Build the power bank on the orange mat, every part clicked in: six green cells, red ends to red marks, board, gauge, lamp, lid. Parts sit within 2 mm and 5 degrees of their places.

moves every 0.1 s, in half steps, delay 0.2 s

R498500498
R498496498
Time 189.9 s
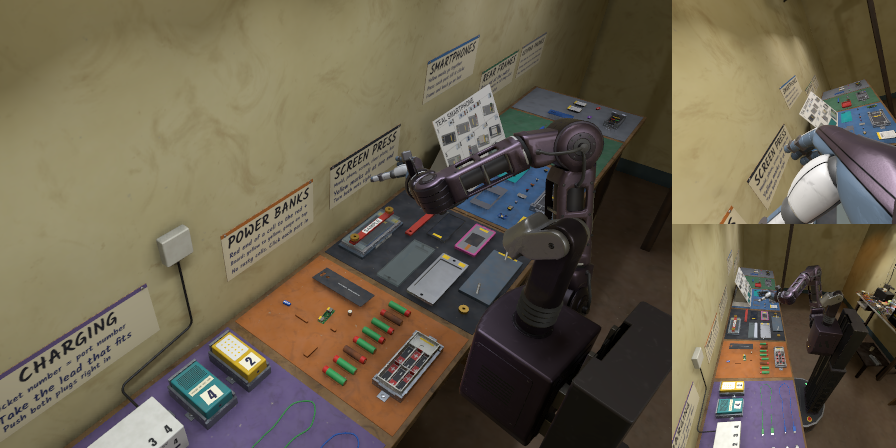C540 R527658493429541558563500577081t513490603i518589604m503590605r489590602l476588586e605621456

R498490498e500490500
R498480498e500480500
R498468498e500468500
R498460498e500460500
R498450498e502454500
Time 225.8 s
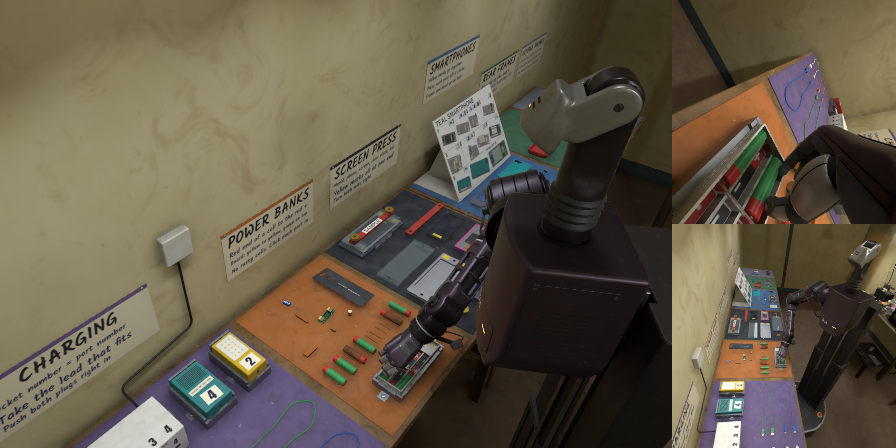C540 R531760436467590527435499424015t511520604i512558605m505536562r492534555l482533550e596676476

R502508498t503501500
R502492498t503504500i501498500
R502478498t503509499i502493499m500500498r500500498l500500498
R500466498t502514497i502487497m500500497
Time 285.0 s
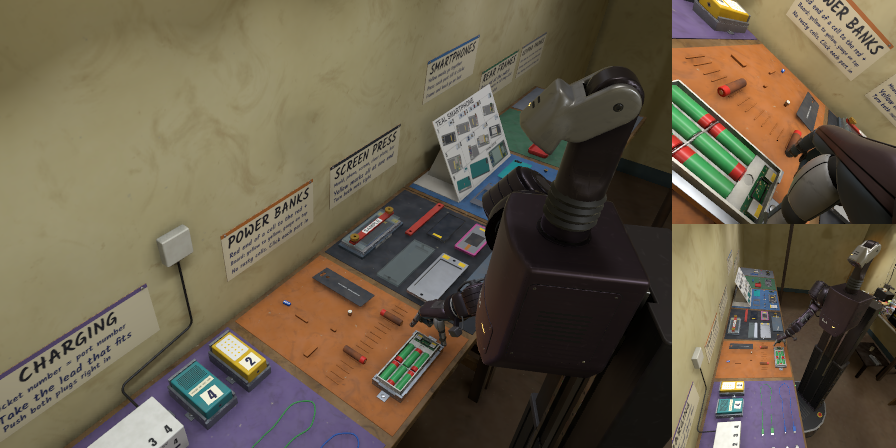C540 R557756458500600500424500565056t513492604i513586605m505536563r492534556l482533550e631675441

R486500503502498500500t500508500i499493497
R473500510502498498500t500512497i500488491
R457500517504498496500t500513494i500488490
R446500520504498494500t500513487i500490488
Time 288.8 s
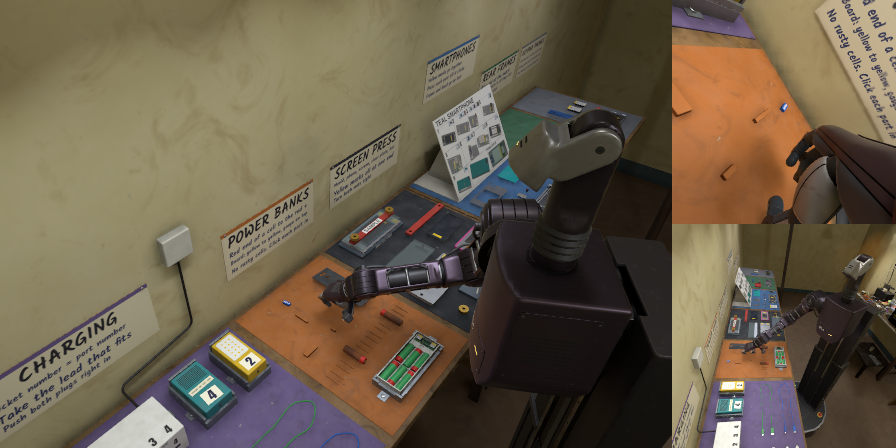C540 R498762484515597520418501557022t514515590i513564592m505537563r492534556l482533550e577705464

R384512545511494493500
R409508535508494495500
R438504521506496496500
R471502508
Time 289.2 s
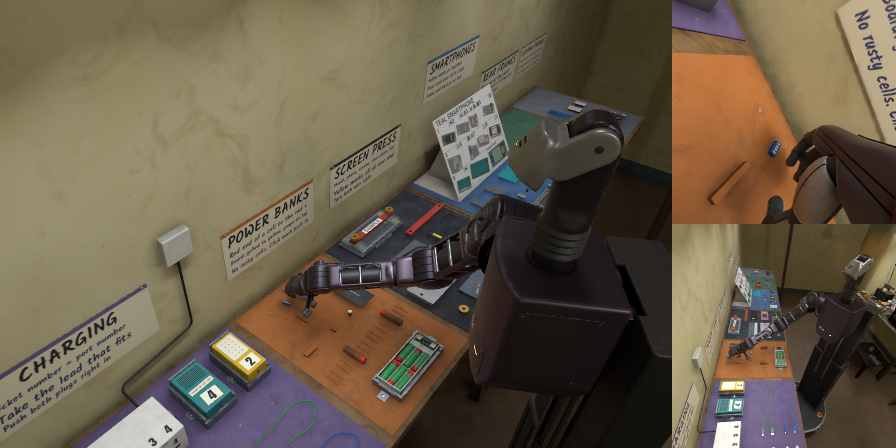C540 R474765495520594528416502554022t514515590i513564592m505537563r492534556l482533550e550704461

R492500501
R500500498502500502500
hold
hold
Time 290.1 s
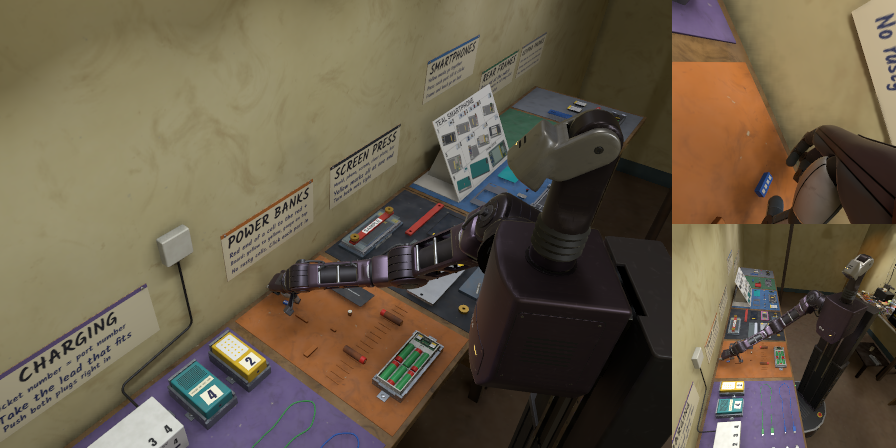C540 R466766498520593531415501552022t514515590i513564592m505537563r492534556l482533550e539700458

R504508494t500503500i500497499m500500499l500500499
R504512494t500499500i500501500m500500501l500500501
R504516496t501500500
R504518496t500499500r500500501
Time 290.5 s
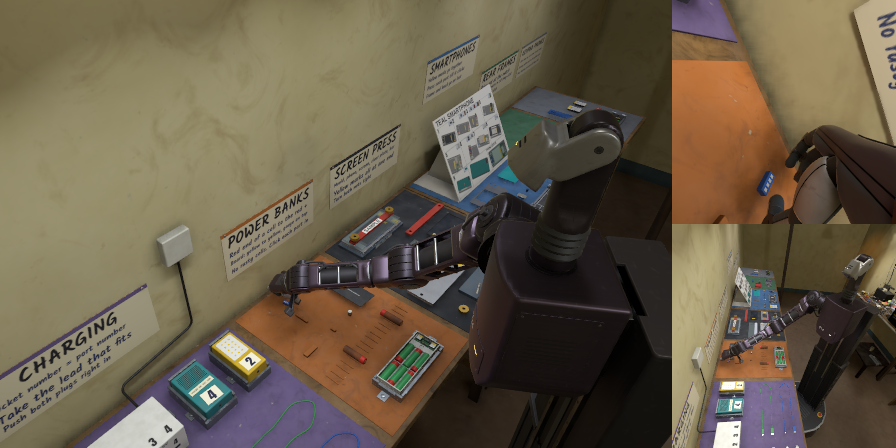C540 R466767497521593531415501553019t513517590i514561591m505537562r492534555l482533550e539701458

R502518498
R500514498
hold
hold
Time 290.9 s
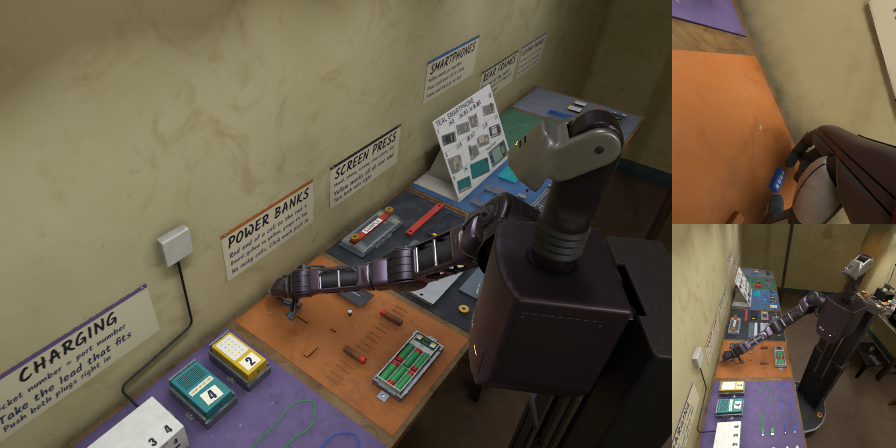C540 R467770497521593531415501552021t514516590i514562591m505537563r492534556l482533551e537700456

R502502496i500501501
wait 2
Rt500505500i500496501
Rt501505500
hold
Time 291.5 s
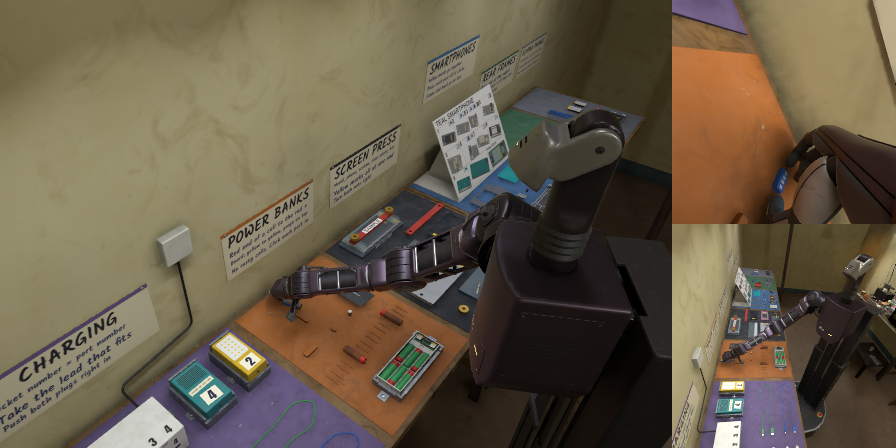C540 R467770497520593531415501553020t514516590i514562591m505537563r492534556l482533551e537701456

Ri501495500
Rt500501500
Rt500498500i501495500
Rt499496500i500495500
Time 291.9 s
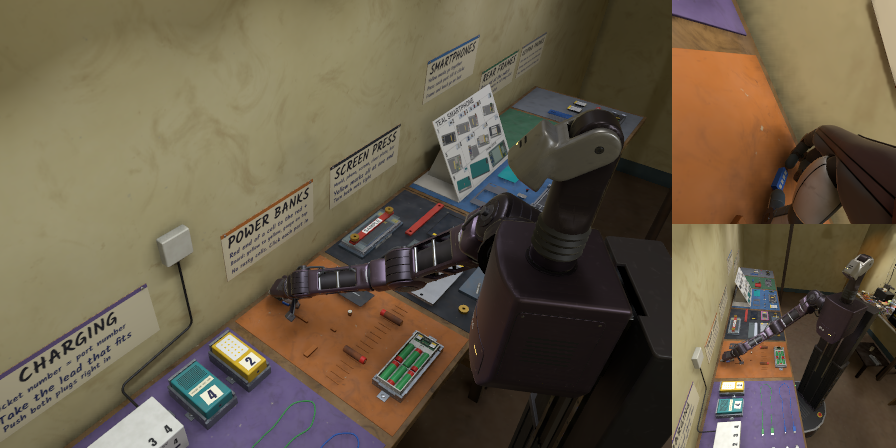C540 R466770497520593531415501553015t514521590i514560591m505537563r492534556l482533551e537700456

Ri501495500
hold
Ri501495500
hold
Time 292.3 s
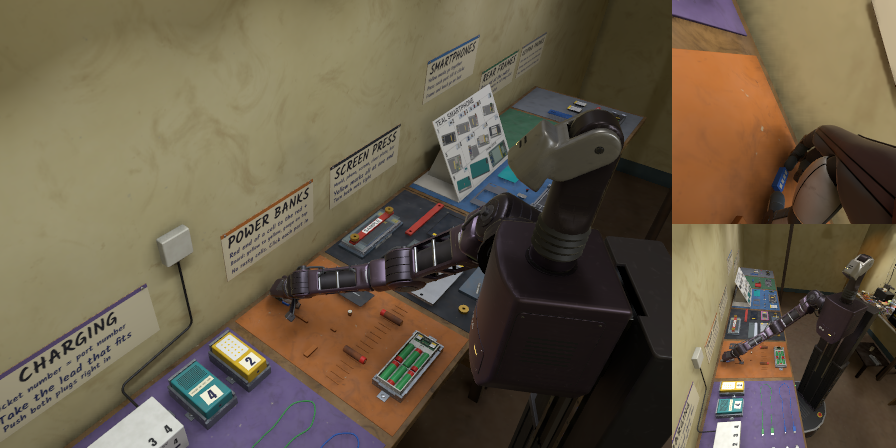C540 R466770497520593531415501553016t514518590i514556591m505537563r492534556l482533551e537700456

Ri500498500
Rt500503500i500498500m500500499r500500499l500500499
Rt500505499i500497499m500500497r500500497l500500498
Rt501505499l501500498
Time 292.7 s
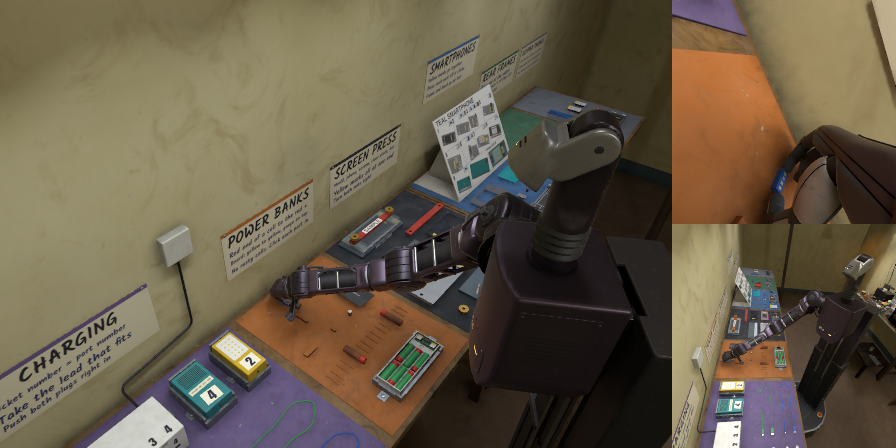C540 R466770497520593531415501553015t514518590i515554591m505537563r492534556l482533551e537700456

Rt501504499i501496499m500500497l501500498
Ri501496499m500500497r500500498l501500498
R504500498r500500498
R504490496i501495499m500500497r500500498l500500498
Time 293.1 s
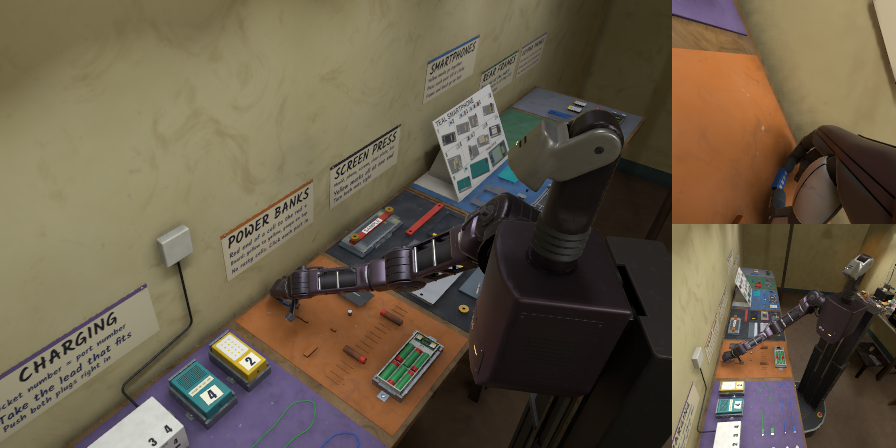C540 R466770497520593531415501552011t514522590i515553591m505537559r492534553l483533548e537700456

R502472496t500502499r500500498l500500498
R506456496m500500498r500500498
R517446493t499500500i500497499r500501499l500501499
R544454481500502500500
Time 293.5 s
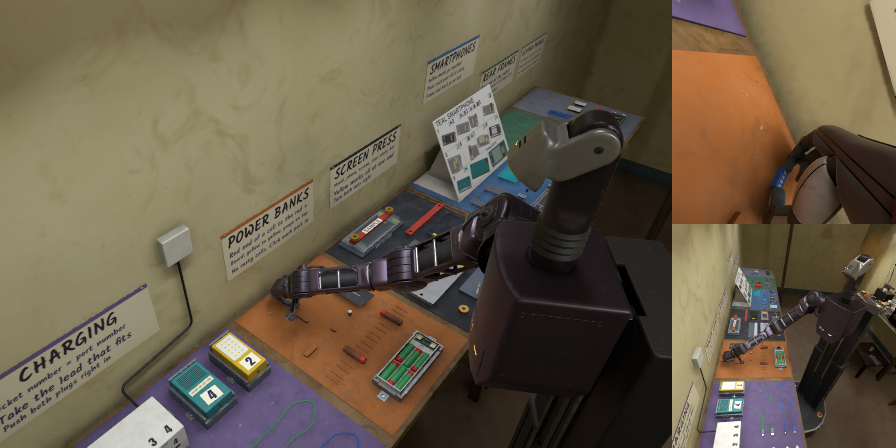C540 R467768497520593531415501552010t515523590i515553591m505537556r492533551l482533546e540701458

R573468465500504500500m500500501e588516527
R598486455
R612494452500506498500t500502499
R618500449500506498500t500503499i501495499
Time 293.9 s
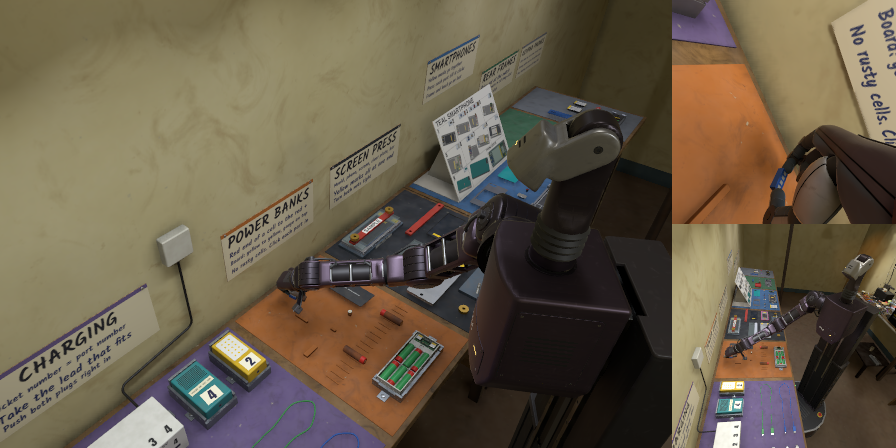C540 R473760494520593531415501553011t514522591i515553591m505537555r492534550l482534545e550703461

R620500447500506498500t500504498i501495498
R618502447500506500500i501494498m500500499r499501499l500500499
R618502449500506500500l500501499
R618502449500506500500m500501498
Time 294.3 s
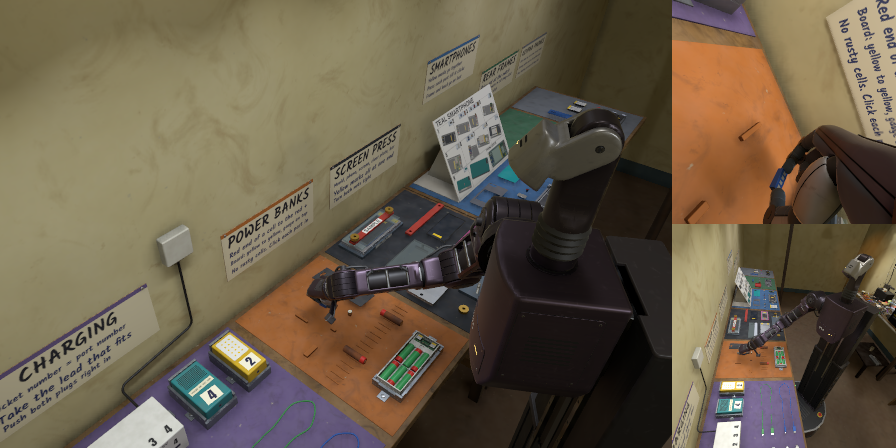C540 R498760484522593530417501556010t514523591i515553592m505537556r492534550l482534545e577706463

R618500449500506498500r500501499e601480492
R618500447500506498500e602482474
R616502447500506498500e609490440
R614502447500506500500e614494404
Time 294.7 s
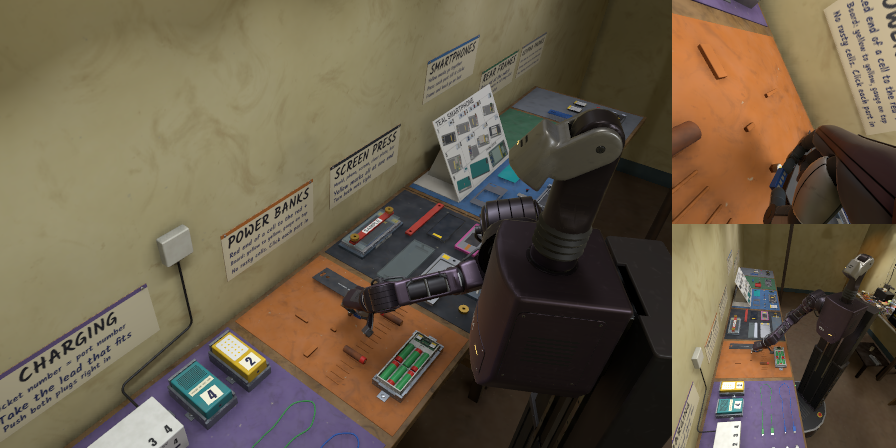C540 R517760476522593529419501559010t514523591i515553592m505538555r491535549l482535544e592704462

R616502449500506500500e612482400
R610502452502506498500e598466423
R600506458502506498500
R577508466t500502499i501495498
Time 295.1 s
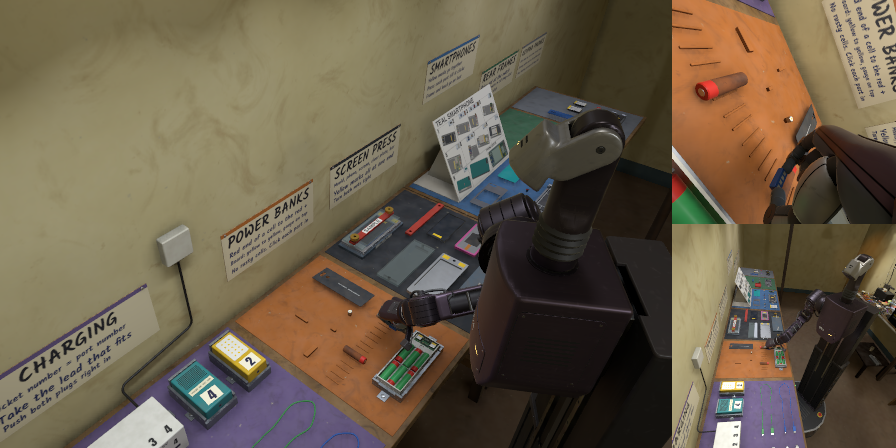C540 R540760466523593528421501562010t514523591i515553592m505538554r491536549l482535544e613701448

R552508476t500501499i501496498m500499501r500499501l500499501
R527506486m500499502
Rr500499502
R500502498m500500502
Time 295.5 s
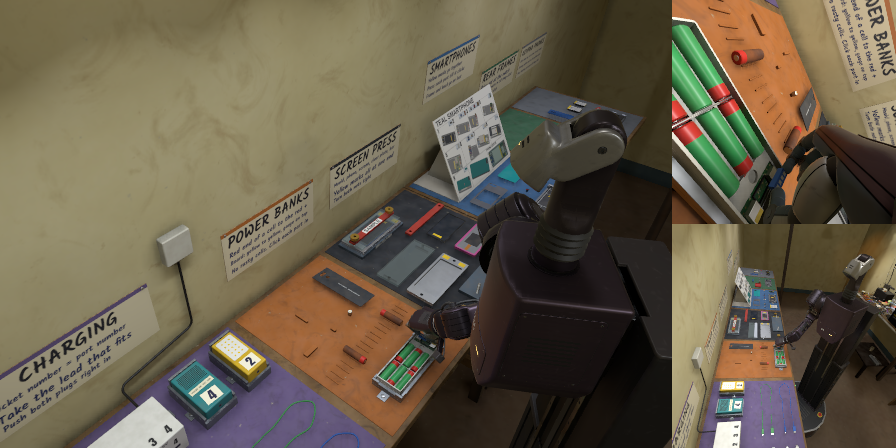C540 R556761460525593528423501564010t514523591i515553592m505538554r491536549l482535544e626694439

hold
R498500498500502500500
R498500498
hold
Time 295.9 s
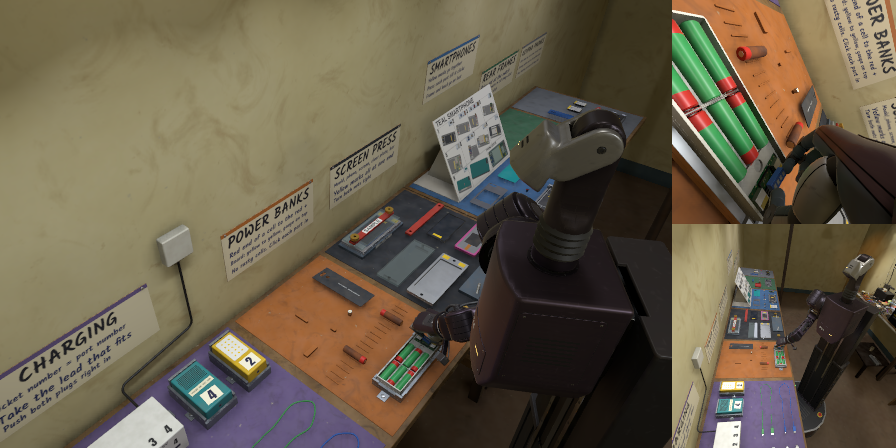C540 R557761459525593528423501564010t514523591i515552592m505537557r492535551l482534545e627693438

R498500500500500498500
R496502502499496490500
R494506504497492482500
R494508504497492484500
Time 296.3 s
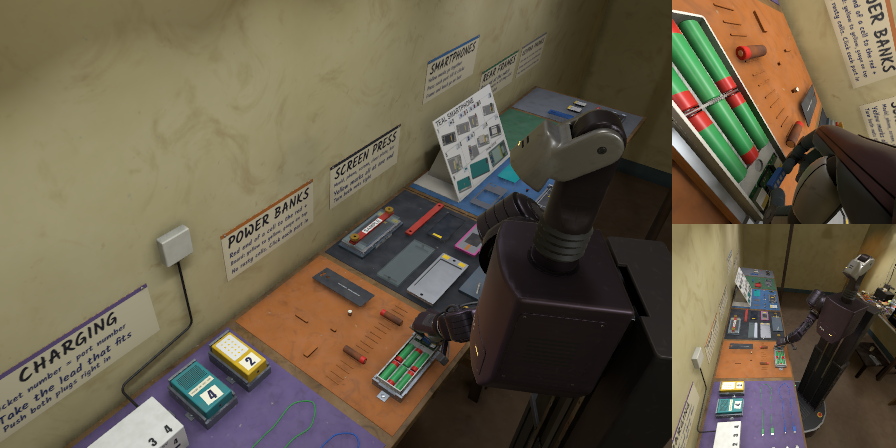C540 R557761459525593528424501565010t514523591i515552592m505537557r492535551l482534545e627693438

R496510502
hold
R498504498
hold
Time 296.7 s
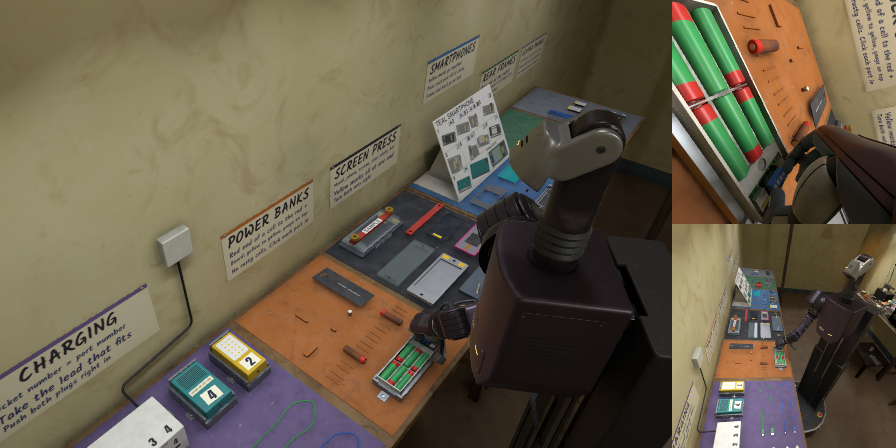C540 R557763460532591528421509561010t514522591i515552591m505537557r492535551l482534545e624695441

R498502498500500498500
hold
hold
Rt499503498i500496499
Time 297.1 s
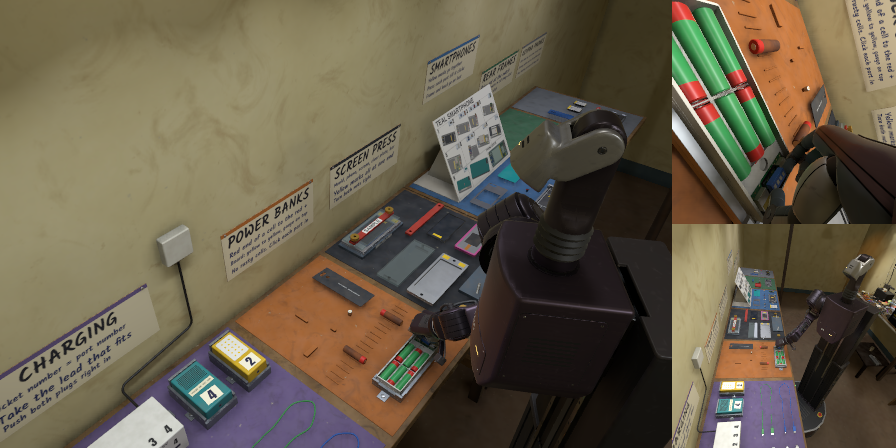C540 R557763460532590528421509561010t514522591i515552591m505537557r492535551l482534545e624695441

Rt500501499i500498499
R498500500t501500500i501500500
Rt500497500i500502500
Rt500495500i500505500
Rt499494501i499508500m500500501r500500501l500500501
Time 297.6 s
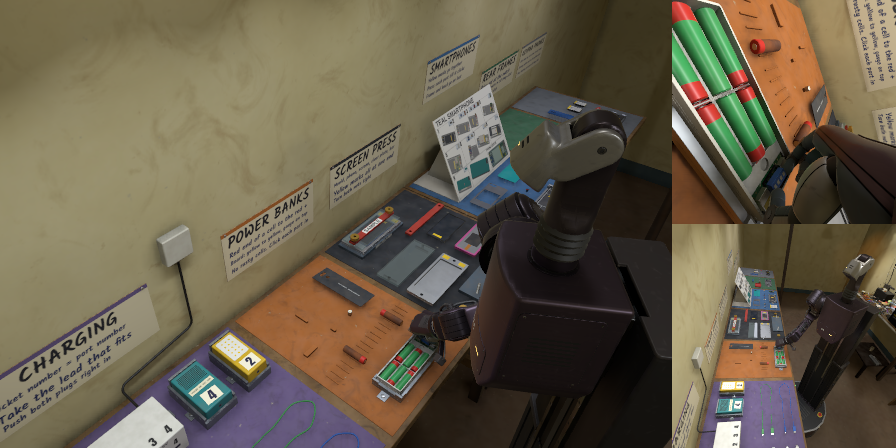C540 R557763460532590528422509561010t514522591i515552591m505537557r492535551l482534545e624695441

Rt499498499i498510500m500500503r500500502l501499502
Rt500500499i498509500m500500504l501499502
Ri498506501m500500504r500500502l501499502
Ri499504501r500500502l500499502
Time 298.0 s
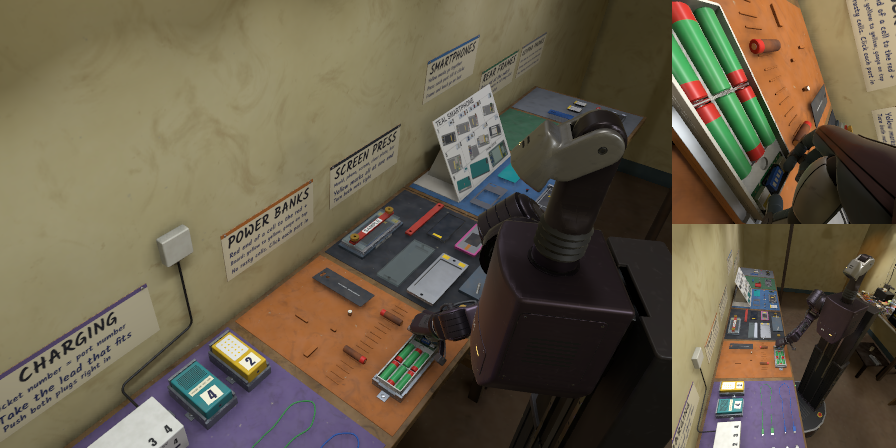C540 R557763460532590528421509561018t514517592i515558591m505537558r492534551l482534546e624695441

R498496500t500501500
R498492500496502506500r500500502
R498486500487504515500l500500501
R500484498476506528500i500497500
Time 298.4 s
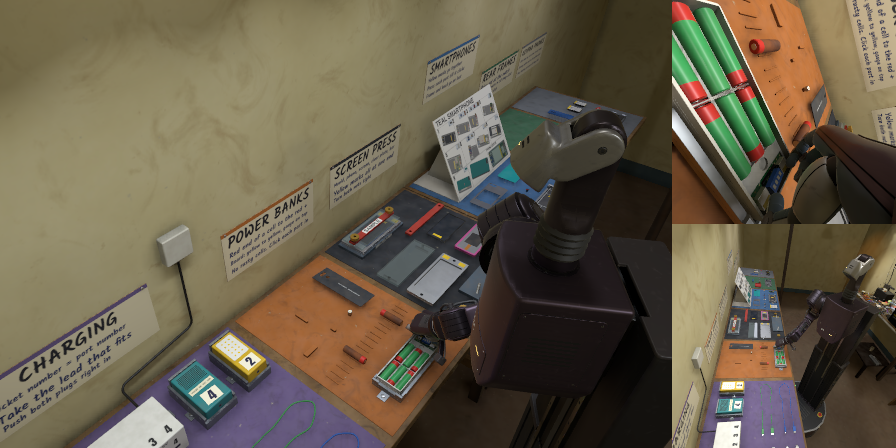C540 R557763460532590528421509561020t514518591i514563591m505537562r492534554l482532549e624695441

R502484496467508542500l500501501e542440523
R502488496465508543500i500496500e541440519
R500492498471506536500i500498500e533452511
R500496498482502523500r500499500e518472501
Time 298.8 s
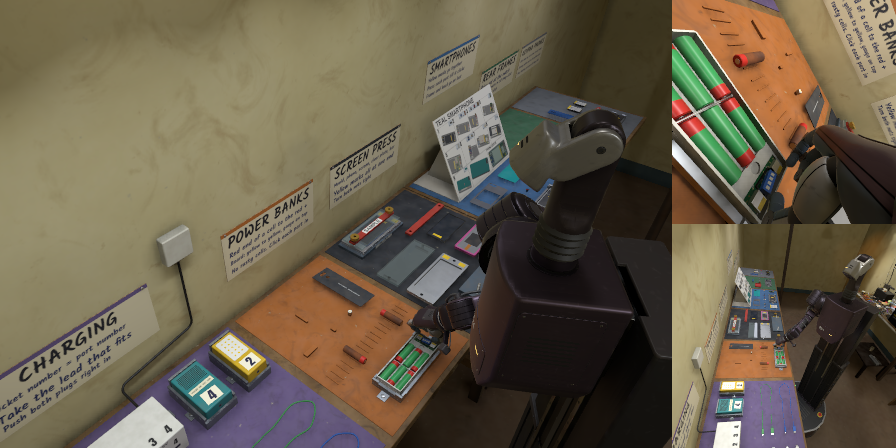C540 R557760459514598511423504563018t514519591i514562592m505537562r492534555l482532550e631685445

R498498498493500512500
R498498498498500504500
hold
hold
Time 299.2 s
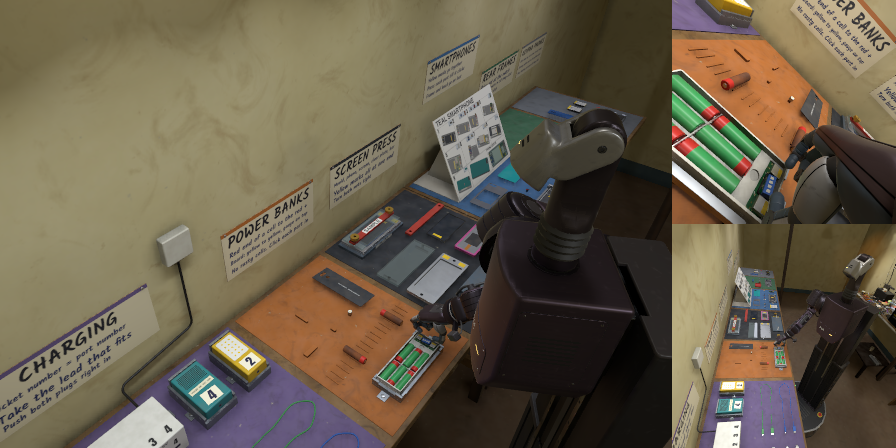C540 R557759459500600500423500564017t514519591i514560592m505537562r492534555l482533550e633682445

R498502500t501504500i501495500
R498504498
R498506498i501495500
R498506498t500503500i500495500
R498506500i500495500
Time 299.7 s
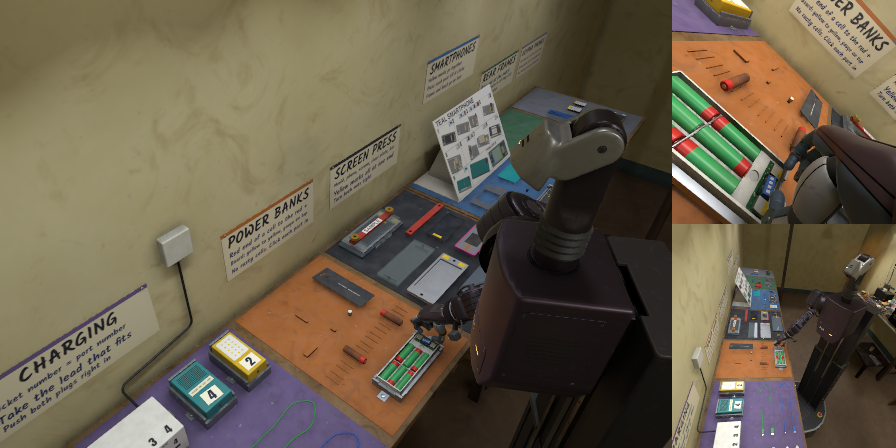C540 R557760459500600500424500565013t514521591i514557592m505537562r492533555l482533550e633682445

R496506498t500502500i500495500
R496506498t500502500i501495500
R498506498t500503500
R498508498t500503500
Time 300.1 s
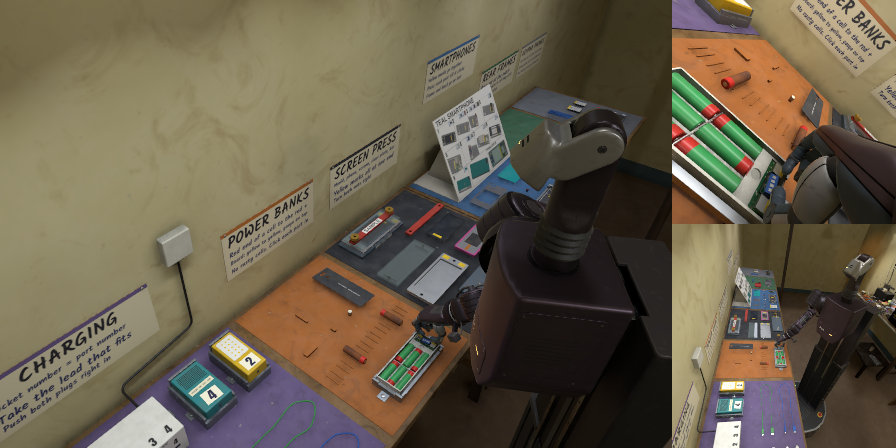C540 R557761459500600500424500565008t515524591i515551592m505537562r492533555l482533550e633683444

R498508498t500503500
R498512498t500503500
R498516500t500500499i500499499
R498522500t500502498i500496498m500500499r500500499l501500499
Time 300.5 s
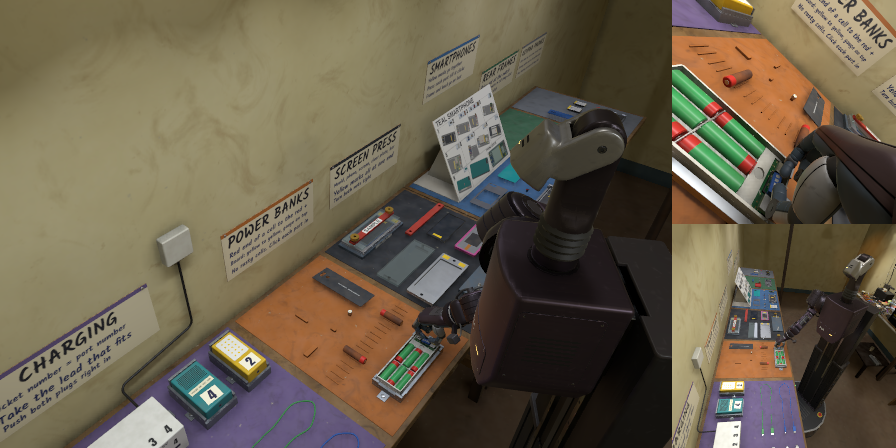C540 R556762459500600500424500565002t515528591i516548592m505537562r492533555l482533550e632684444

R498524500t500501500i500499500m500500501r500501500l501500500
R500524498t500503500i500498500m500500499r500500499l500500499
R502524500t501504501i500497500m500500497r500500498l500500498
Rm500500497
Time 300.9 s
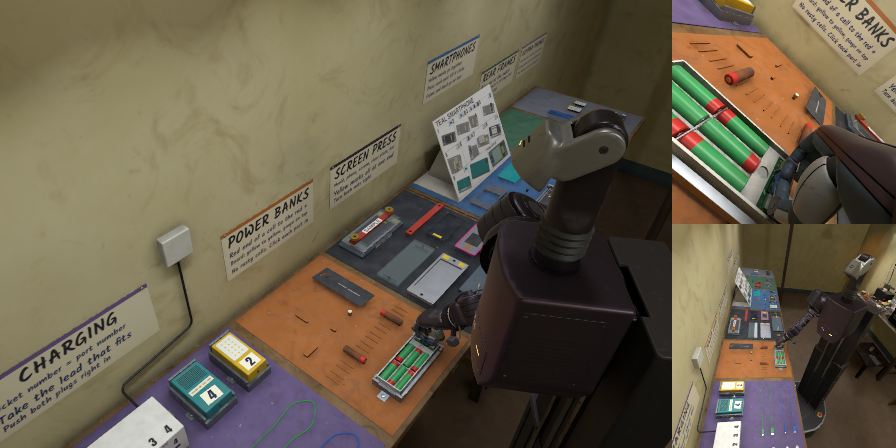C540 R556764458499600500424500564000t514530587i516545589m505537562r492534555l482533550e632685443

R504516502m500500497r500500498l501500498
R504500502i500498501m500500497r500500498l501501498
R504484502r500500498
R504470500
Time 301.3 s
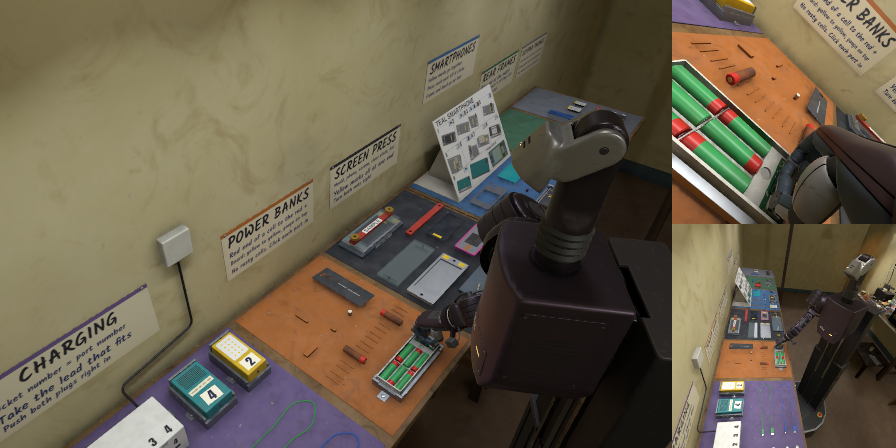C540 R556765458499600500423500564000t515534586i516544588m505537559r492534553l482533547e631685443

R500464498t499497503i499504502m500500502r500500502l500500501
R498474496502500500500m500500503r500499503e505486510
hold
Rm500500502r500500502l500500501
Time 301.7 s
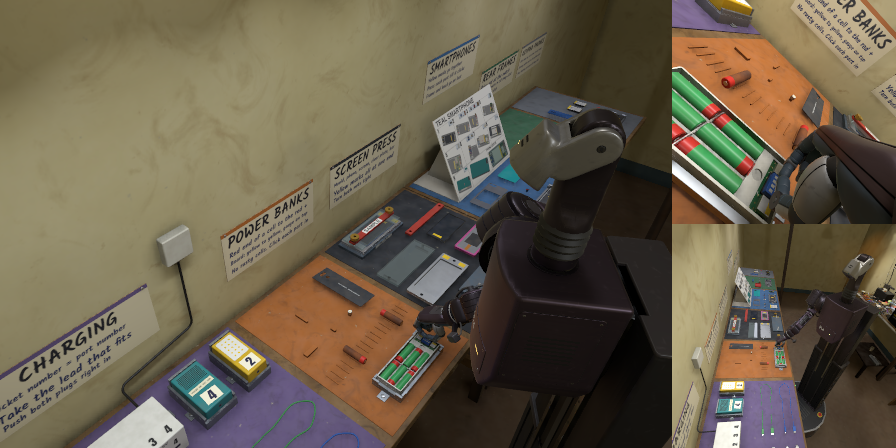C540 R557760459500600500424500565000t515533588i516544590m505537557r492534551l483534546e633683444

Rm500500502l500500501
Rl500500501
R498504498m500500502r500501501l500500501
R498510498
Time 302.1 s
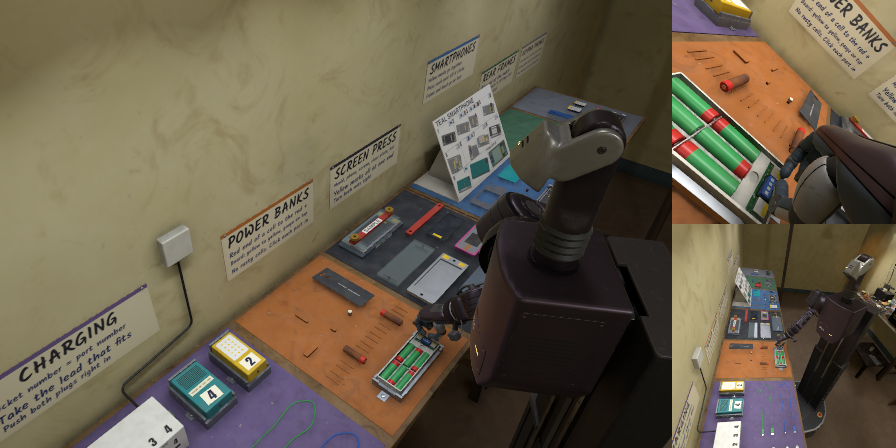C540 R557759459500600500424500565000t514531591i515547592m506537561r492533555l482534548e633682445

R498520500
R500528500l500499501
R500532500
R498530498
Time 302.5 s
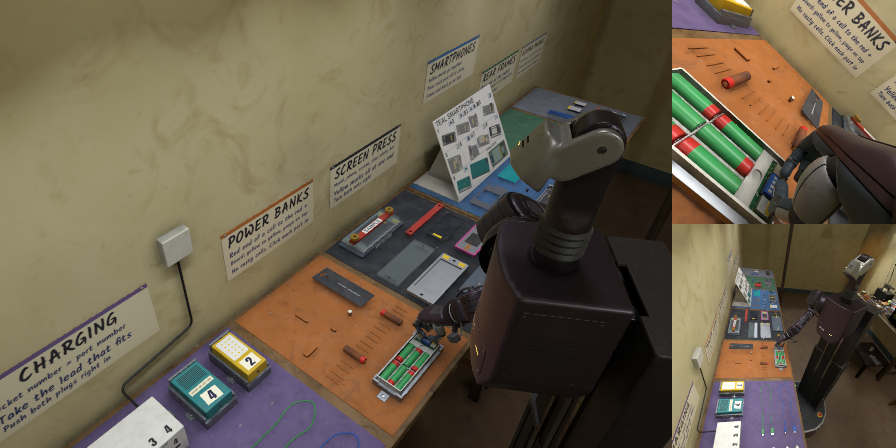C540 R557762459500600500424500565000t514531591i515548592m506537562r492534555l482534549e633684444

R498524498
R498524498
Ri500501502
hold
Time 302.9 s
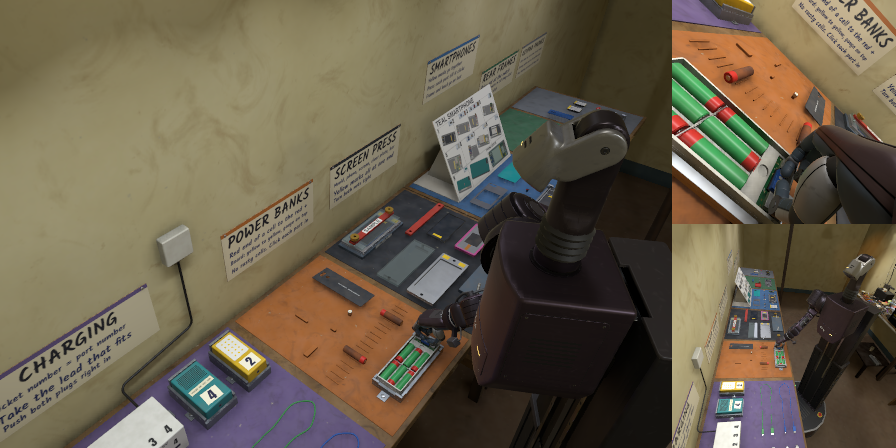C540 R557764459499600501424499565000t514531589i516547589m506537562r492534555l482533550e632685443

R500510498t501501503i499501503
R500494498i499501504
R498478498i499501504
R498466498t501500502i499502503
R498466498500500500500t501500500i500500501
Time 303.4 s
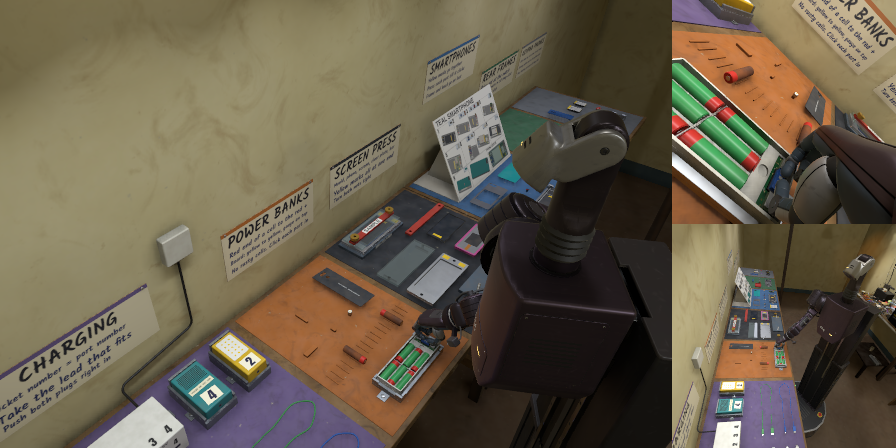C540 R557764459500600500424500565000t514531590i516547591m506537562r492534555l482533550e632685443

R500480496t500500499i500499499
hold
hold
Ri500500499
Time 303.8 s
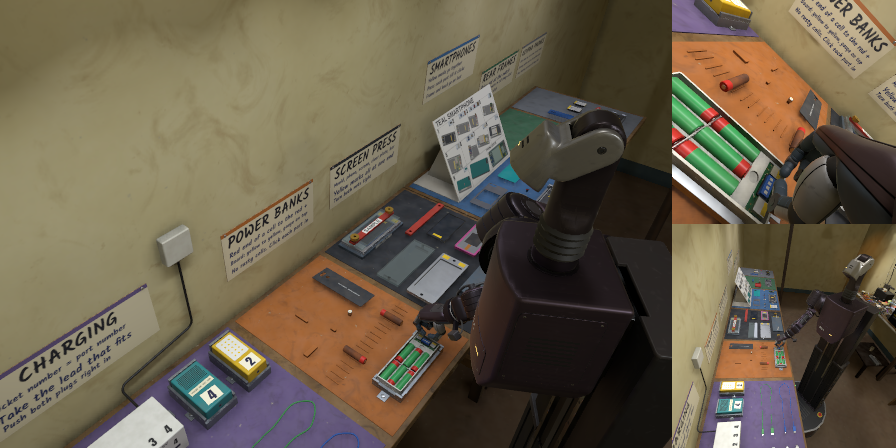C540 R557759459500600500424500565000t515531591i515548593m506537562r492534555l482533550e634682444

R498500500
Rt500496504i499505505
Rt499486512i497518513
Rt499471514i496533512
Rt498467510i498534506
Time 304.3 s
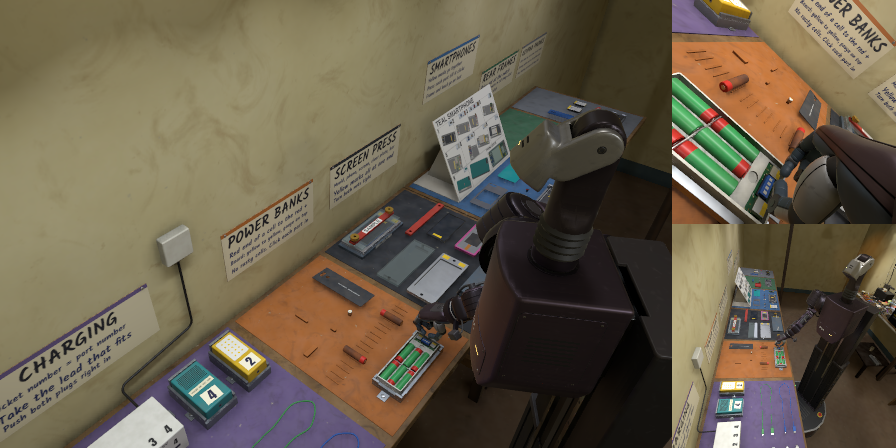C540 R557759459500600500424500565002t515530592i515550595m506537562r492534555l482533550e634682444

Rt500472503i500523500
Rt499484499
Rt499492498i501503499
hold
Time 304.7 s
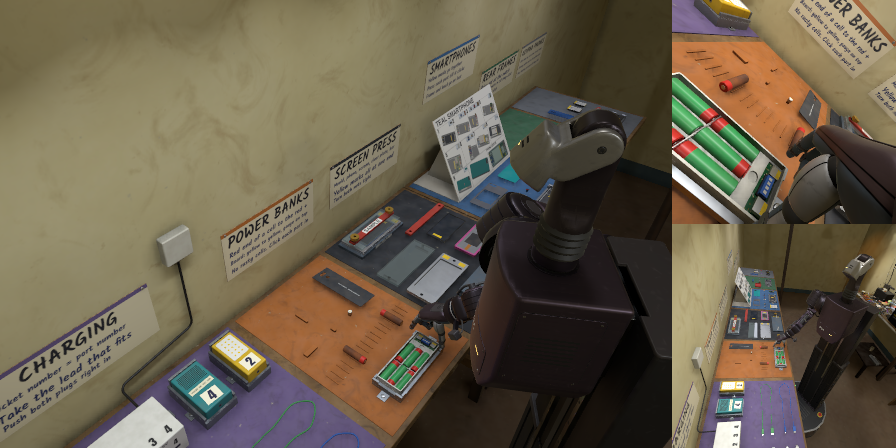C540 R557759459500600500424500565057t514493604i512588604m506537562r492534555l482533550e634682444

R496500500t499508501i500494501
R488496503502500498500t500512501i500488501
R477492510504500496500t500512501i500488500e484508525
R456486521507500492500t500511500
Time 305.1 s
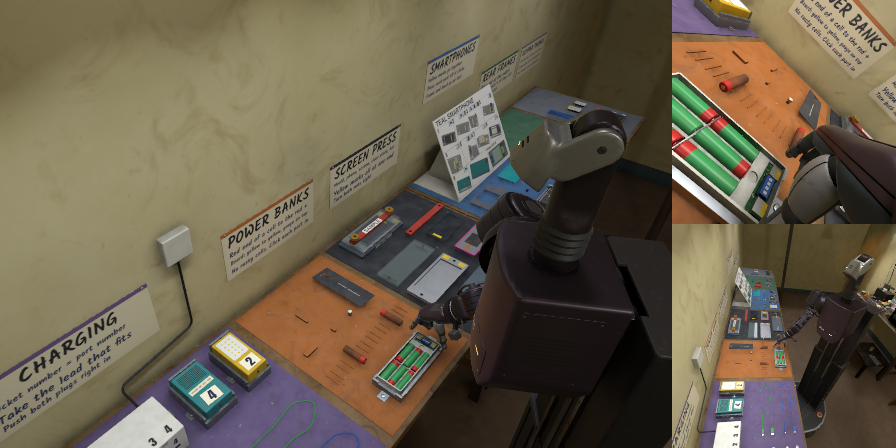C540 R557759459500600500424500565054t512494604i512583606m506537562r492534555l482533550e634682444

R444486530509500491500t500511500i500493499
R444488528509500493500t500511500i500489500
R456492519506500494500t500511500i500488500
R477496508504500496500t500509500i500495500
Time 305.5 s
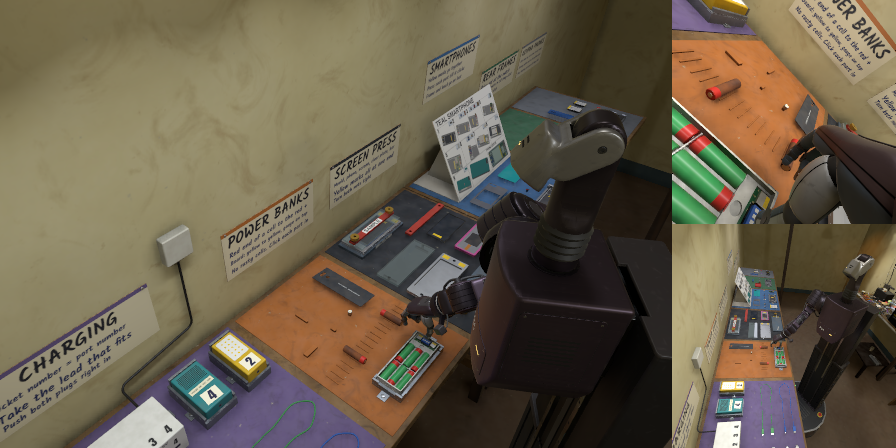C540 R549756463504600505424500565033t513508605i513571605m506537562r492534555l482533550e628685450

Rt500499500i500498500
R498500500t500502499i500494499m500500499r500500499l500500499
Rt500500499i500499500m499500500r499500500l501500500
Rt500506499i500496499m500500499r500500499
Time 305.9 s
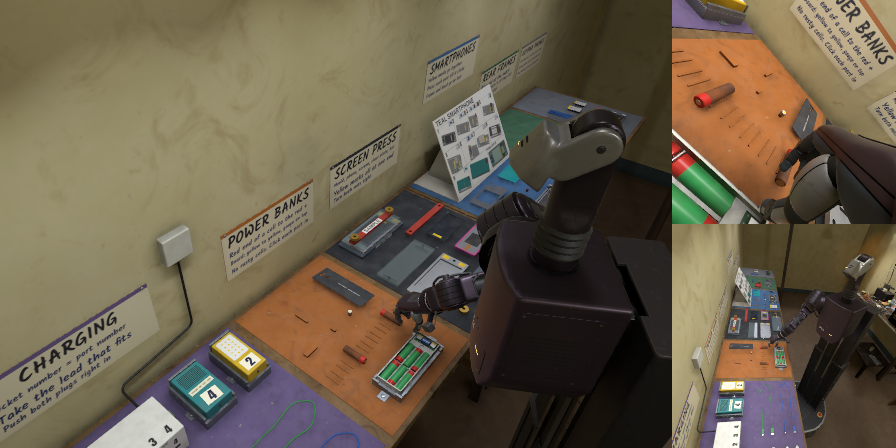C540 R545756465506600507424500565022t513515605i513562605m506537562r492534555l482533550e624689453

Rt500503500i500500501m500500501r500500501l500500501
R498502498i500497500m500499500r500500499l500501500e498496500
Ri500501500m500500501r500500501l500500501e496490496
Re493484491
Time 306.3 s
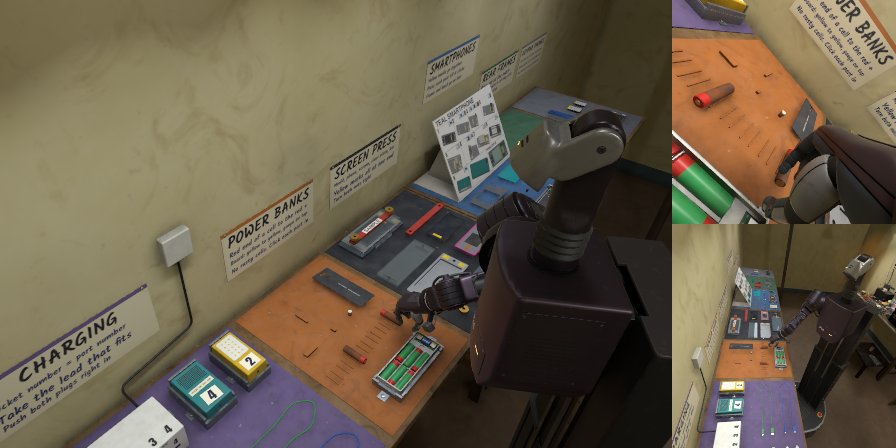C540 R545756466506600507424500565016t513519604i513559605m505537562r492534555l482533550e624689453

Ri500501500e491480489
Re491478487
Re491476487
Re491478489
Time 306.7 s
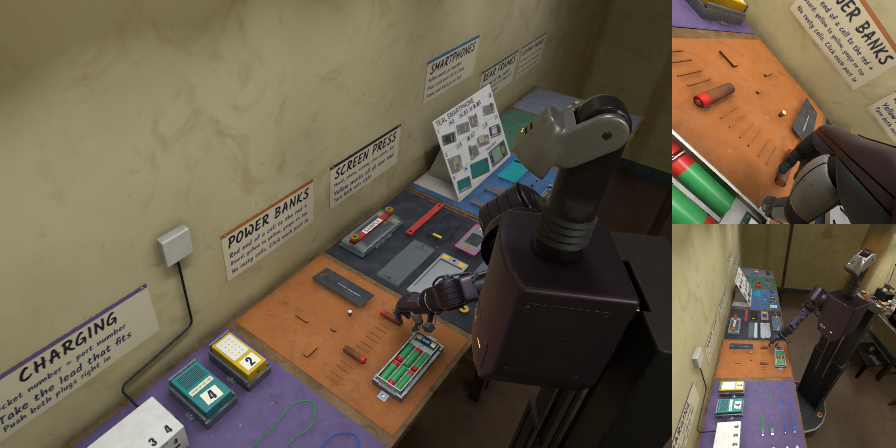C540 R545756465506600507424500565017t513519604i513560605m505537562r492534556l482533551e622685451

R498498498e493482491
Re494488494
hold
hold
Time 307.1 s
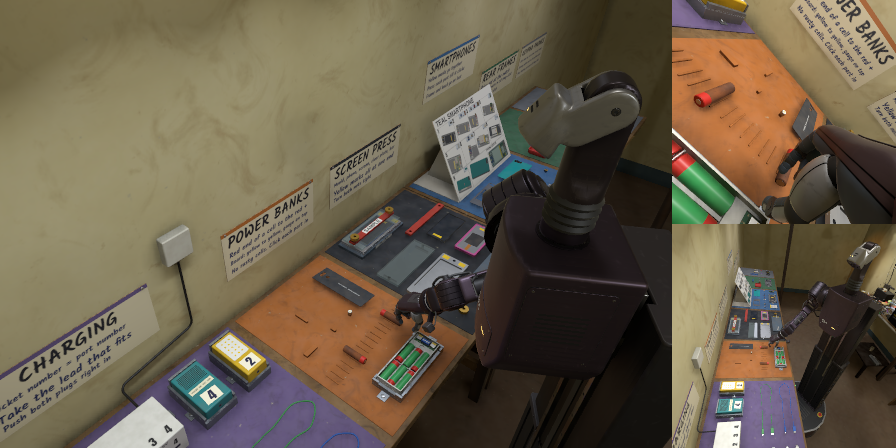C540 R545756465506600507424500565017t513519604i513560605m505537562r492534556l482533551e621682450

hold
R498498500
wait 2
R486500505502500498500
R469502516506500494500
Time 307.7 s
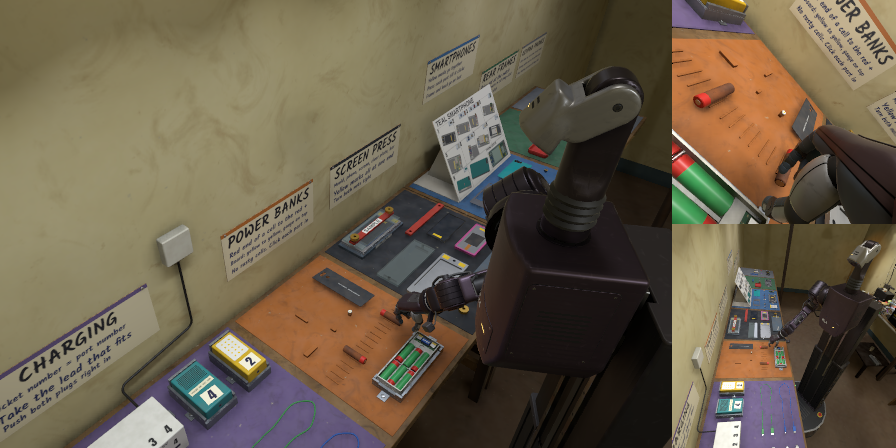C540 R545756465506600507424500565017t513519604i513560605m505537562r492534556l482533551e621682449

R439506531511500491500
R414510544515500487500
R396512552517500485500
R387512558519500483500e380546527
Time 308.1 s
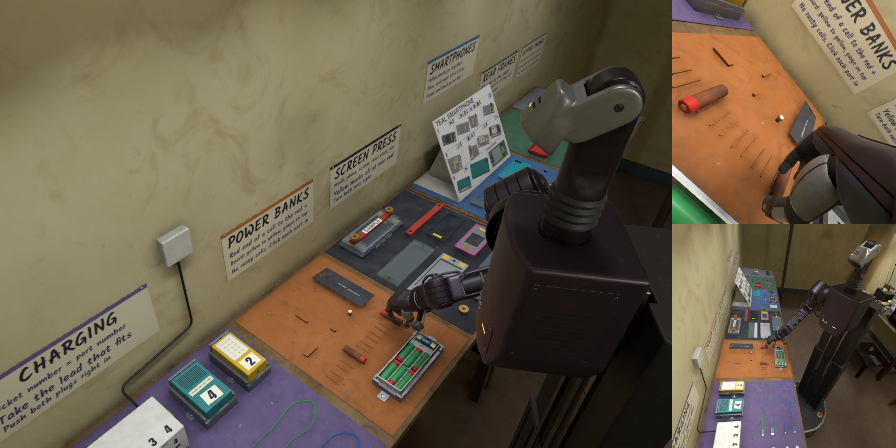C540 R536757471511599513424500565017t513519604i513560605m505537562r492534556l482533551e611687452

R389510556519500483500
R400508552517500485500
R423506538513500489500
R448504526509500493500
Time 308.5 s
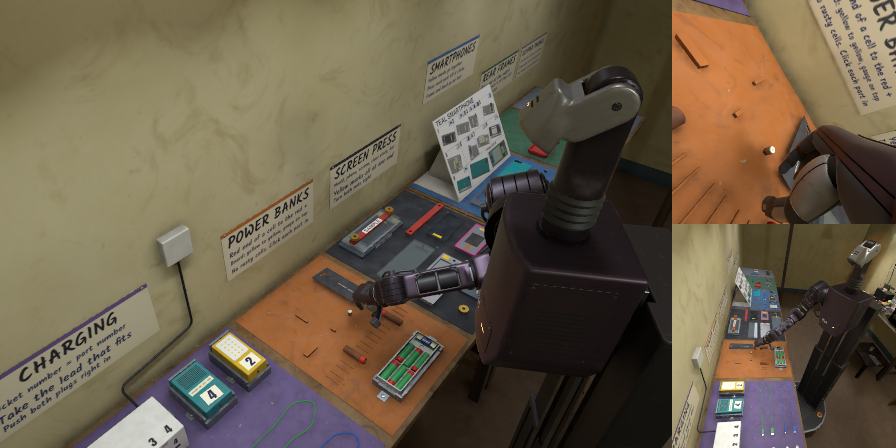C540 R518759481520595524424500565016t513519604i513560605m505537562r492534556l482533551e594694455

R475502510
R490500503
hold
R500498498502500500500
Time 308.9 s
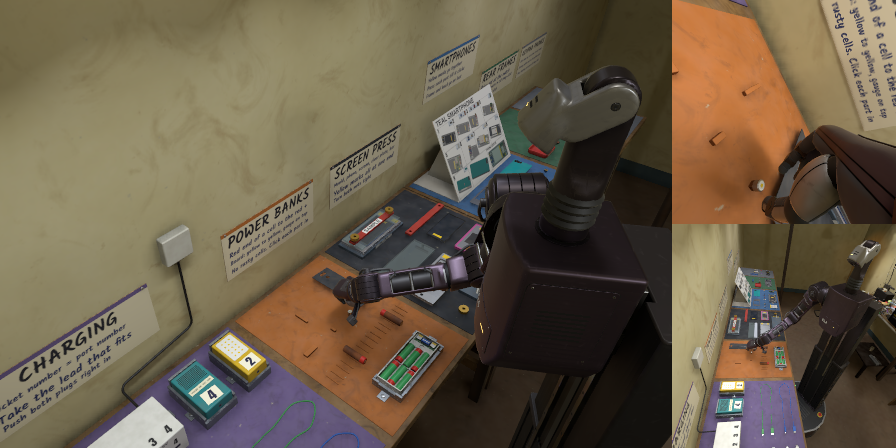C540 R509760486525593528424500565016t513519604i513560605m505537562r492534556l482533551e580697456

hold
hold
hold
hold
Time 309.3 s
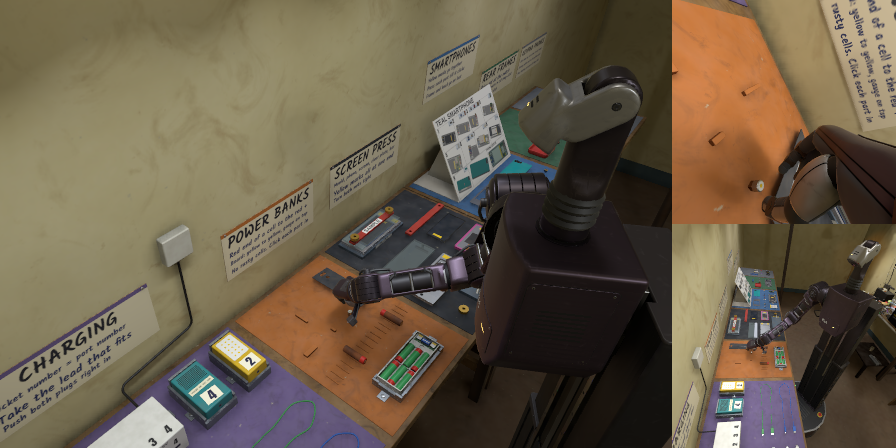C540 R509760486525593529424500565016t513519604i513560605m505537562r492534556l482533551e580697456

hold
R502500498
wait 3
R498506498t500504500i500496500
R498512498
R498522498t500504500i500495500
